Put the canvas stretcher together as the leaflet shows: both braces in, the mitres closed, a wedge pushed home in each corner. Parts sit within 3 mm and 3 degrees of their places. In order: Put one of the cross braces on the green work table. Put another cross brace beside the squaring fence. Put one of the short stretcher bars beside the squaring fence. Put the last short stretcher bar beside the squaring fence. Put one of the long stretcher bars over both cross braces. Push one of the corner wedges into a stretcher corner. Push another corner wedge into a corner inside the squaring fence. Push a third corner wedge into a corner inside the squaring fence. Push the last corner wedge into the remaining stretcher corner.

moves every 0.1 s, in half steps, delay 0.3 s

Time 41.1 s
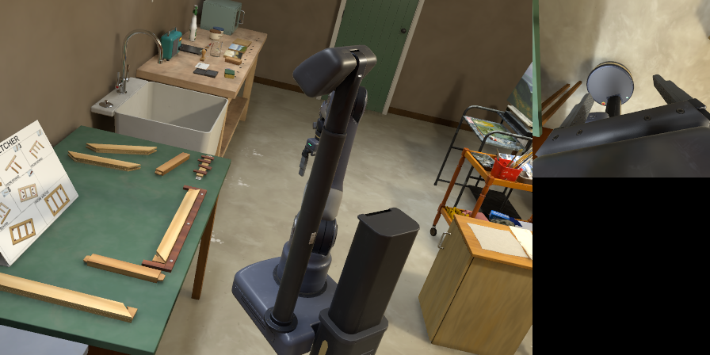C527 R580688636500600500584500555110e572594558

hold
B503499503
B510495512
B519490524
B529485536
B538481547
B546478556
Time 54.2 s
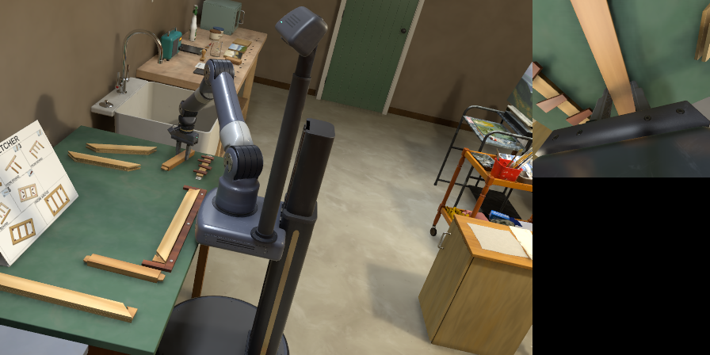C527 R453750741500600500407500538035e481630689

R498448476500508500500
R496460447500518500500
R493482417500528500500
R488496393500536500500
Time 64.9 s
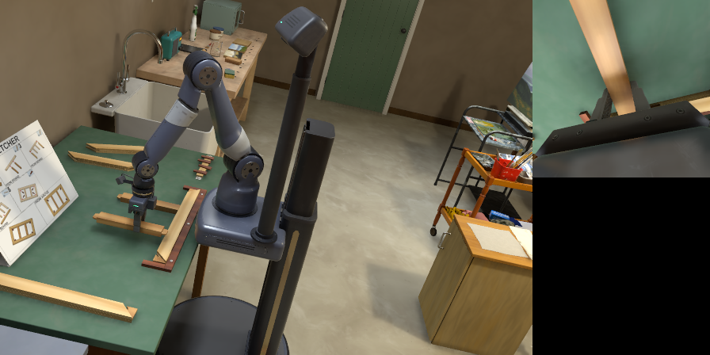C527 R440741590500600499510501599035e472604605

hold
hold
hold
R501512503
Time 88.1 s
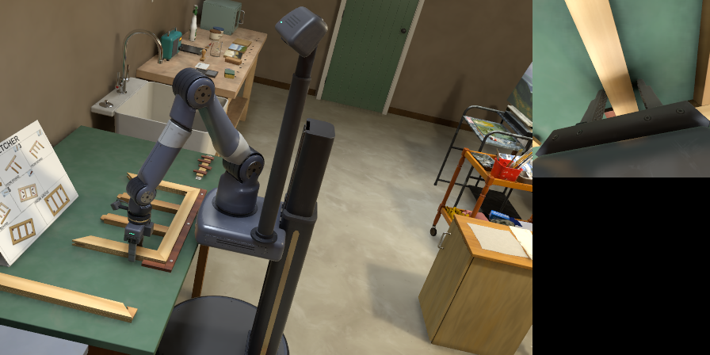C527 R444750562500600500509500600057e470613584

R500444500
R498442487
R494452466
R486470436500502500504
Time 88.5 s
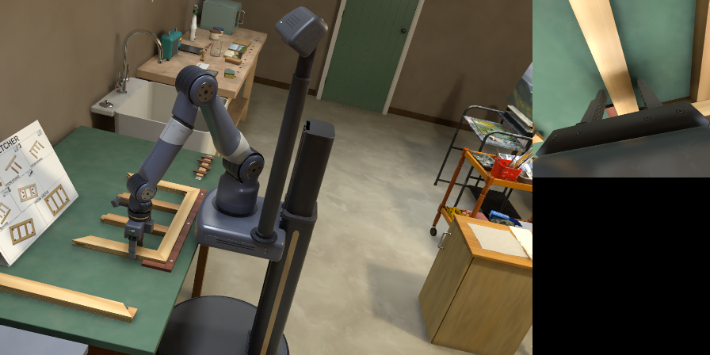C527 R444746562500600500509500600057e472611586

R479486409
R476496391500502500500
R477498385
R477498382497502501500
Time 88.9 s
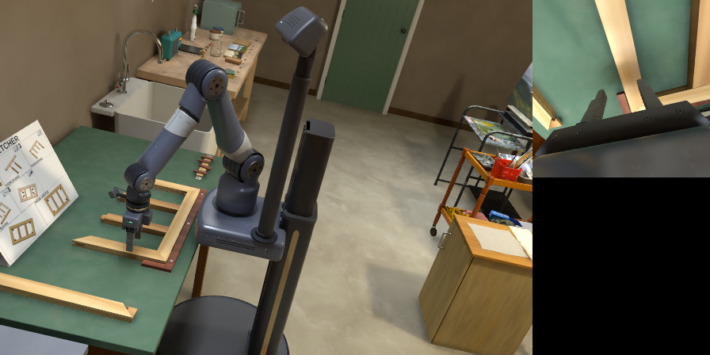C527 R442736554500600500510500600060e478607587

R475498381
R475498384498502499500
R478496387500504500500
R481496410
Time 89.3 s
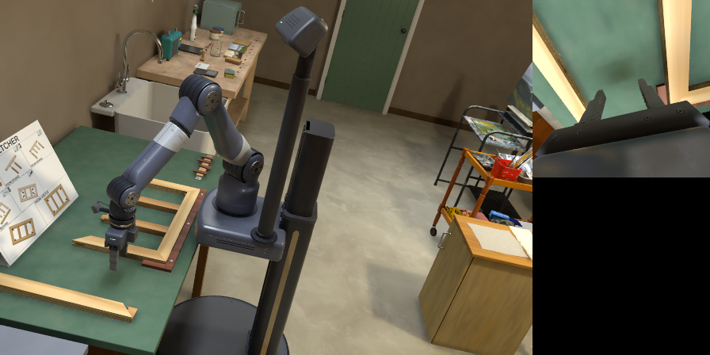C527 R436735526500600500511500599061e475618572

R487498439
R492498465
R498498487
hold
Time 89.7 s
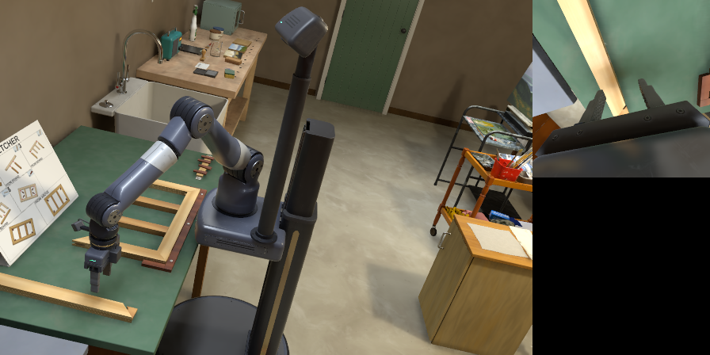C527 R432735504500600501513499599061e473630561

hold
hold
R485502503
R465506505
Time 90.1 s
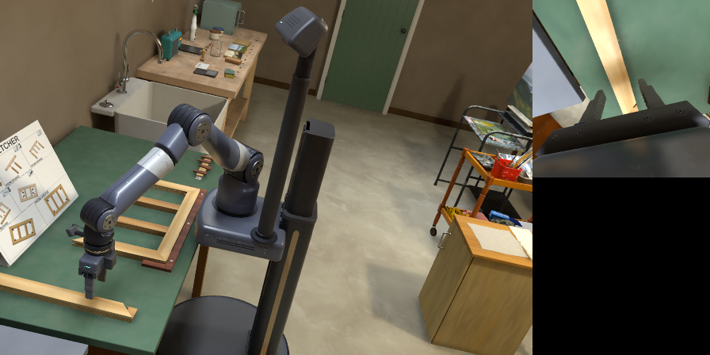C527 R431735501500600501513499599061e473631560

R434512505
R411514506498498499500
R395518508
R400518509
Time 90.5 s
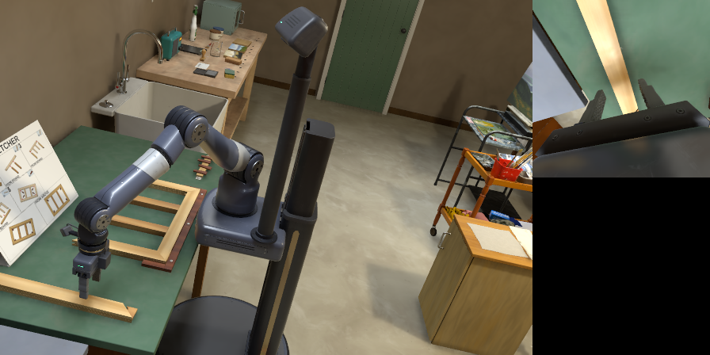C527 R426736501500600500513500599061e470633560

R426514508
R453508505
R480500502
hold
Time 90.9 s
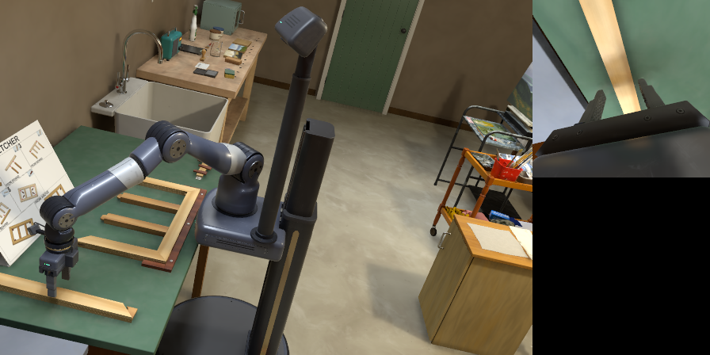C527 R403741503501600500513500599061e457650561

hold
hold
hold
hold
R503498499
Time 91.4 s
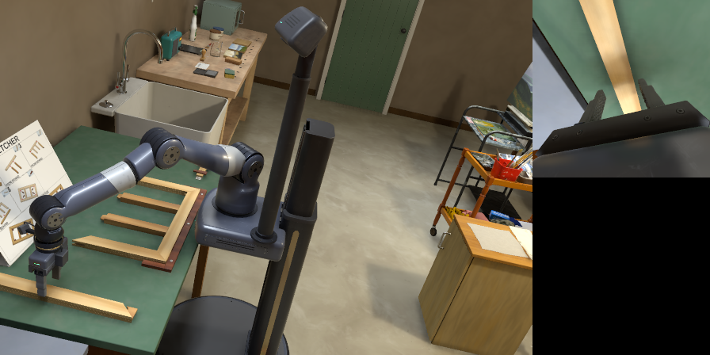C527 R400741503500600500513500599061e456652561

hold
R503498502
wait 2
R498506503
R495516509
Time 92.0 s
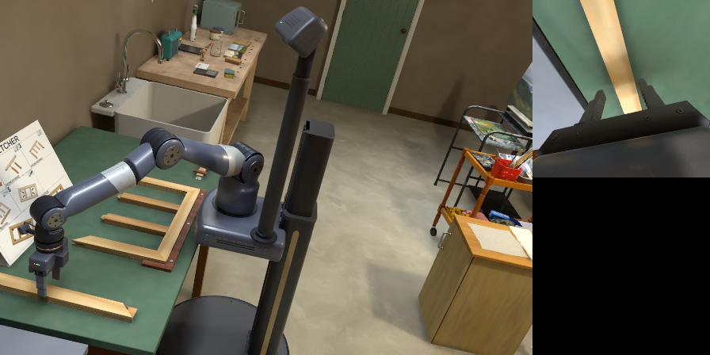C527 R401741503500600500513500599061e456652561

R495528509
R496534507
R500530504
R501520503500498500460
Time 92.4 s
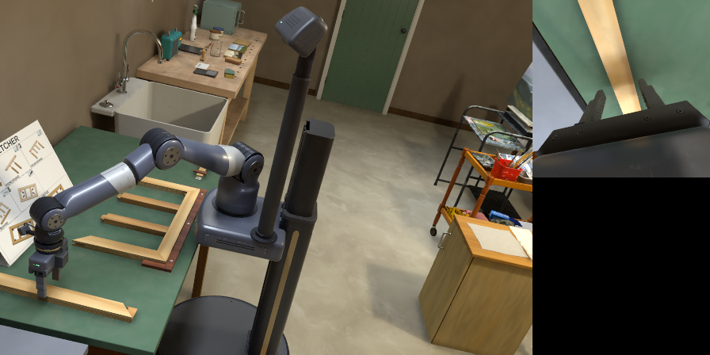C527 R400743504500600500513500599061e455653561

R502510501500498500460
R502502501499500502460
R502496501499500502460
R503496502500500500460
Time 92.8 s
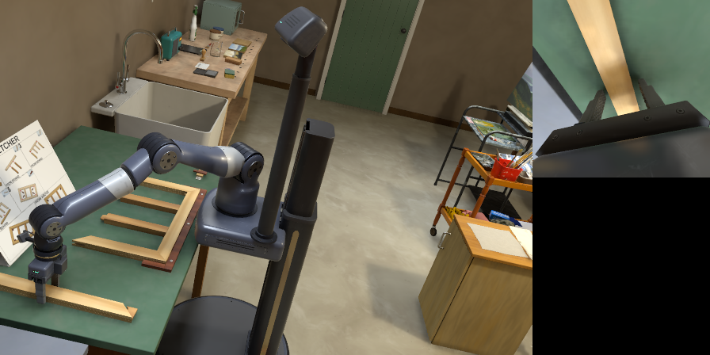C527 R399750504501600500512500599053e454657560

R502496501500500500490
R502494501500500500490
R502484501500500500490
R503470502
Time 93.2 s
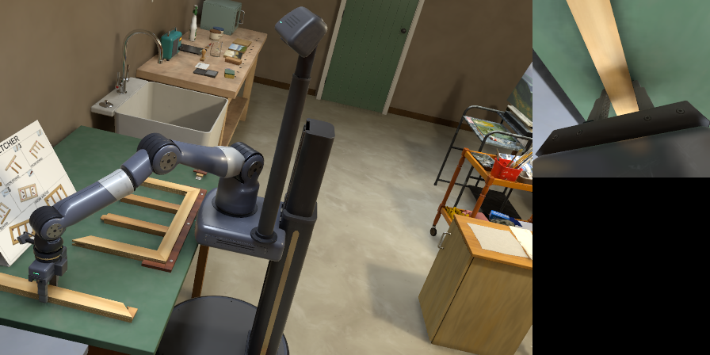C527 R399750504500600500512500599042e454657560

R508452502
R518442501
R547454500
R579474500
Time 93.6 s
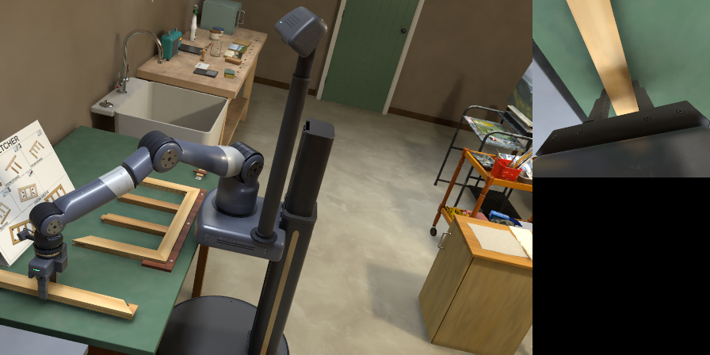C527 R400746504500600500512500599042e454655561

R601492501
R612496503500502500500
R597498517500506500500
R566498538501514498500
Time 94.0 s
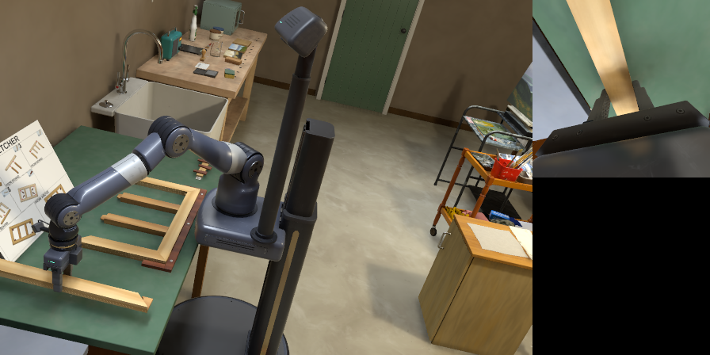C527 R414738504500600500512500599042e463639561

R524500570501526498500
R490500596500536500500
R469500612500540500500
R465500614500542500500
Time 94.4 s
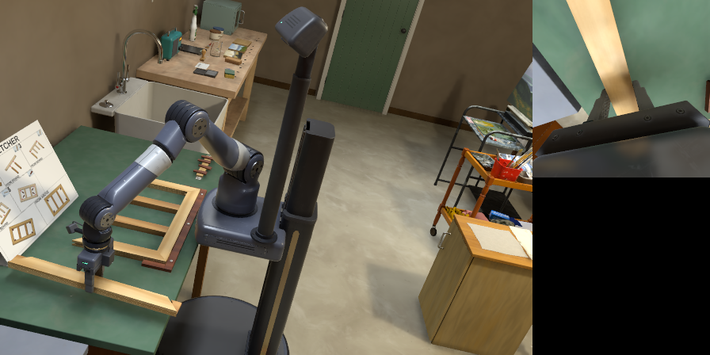C527 R429739512500600500523500597042e471628565

R464500616500544500500
R465500614500542500500
R464500616500542500500
R465500614500542500500
